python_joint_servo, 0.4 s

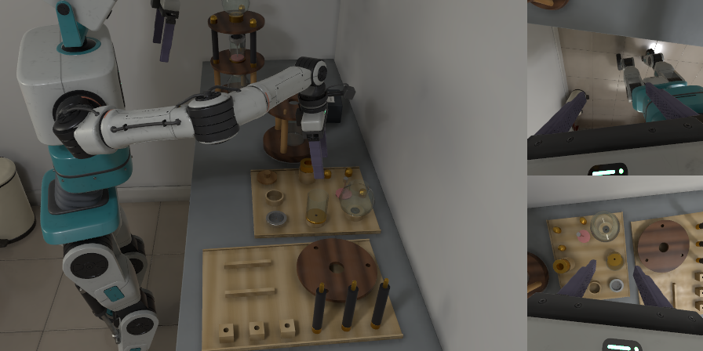R joints 110 35 -112 73 -80 81 -115, 597 -274 214, 15 -8 -99, -49 -87 0, 80. L joints 129 58 -97 116 -46 111 -115, 284 250 345, -26 0 -97, 0 -100 0, 128. Torso joints 397. Base. Camera 142 -1185 984, 24 74 -63, 95 -31 0
right.servo_j([1.926, 0.615, -1.959, 1.281, -1.400, 1.415, -2.015])
right.gripper.move(0.080)
left.servo_j([2.243, 1.010, -1.695, 2.022, -0.802, 1.933, -2.010])
left.gripper.move(0.128)
torso.move(0.397)
base.move(0.000, 0.000, 0.000)

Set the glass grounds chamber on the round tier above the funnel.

right.servo_j([1.905, 0.620, -1.964, 1.291, -1.414, 1.392, -2.006])
